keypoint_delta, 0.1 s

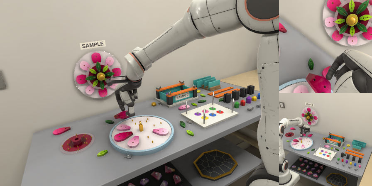R -100 360 718, -1 100 1, -46 -1 89, 23, tips 24 37 155, 24 97 156, 9 64 89, -14 60 80, -31 60 73. Base. Camera 426, -4 34 94, 99 11 0

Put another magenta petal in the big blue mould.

R560500487495499510510500484t501515495i502485494m500500500r500500500l501499500 B500500500
